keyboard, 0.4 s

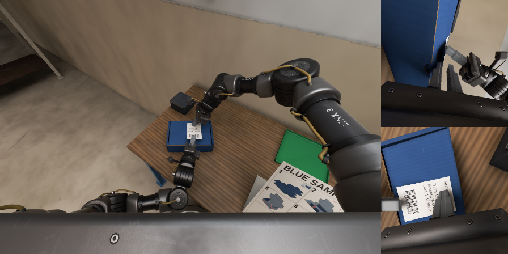R 21 617 467, -38 93 0, -1 0 100, 0. L 16 613 370, 20 17 96, 2 -98 17, 12. Base. Head 0 54. Camera 711, 0 81 59, 100 0 0

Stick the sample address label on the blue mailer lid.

L> r6 s40 z10
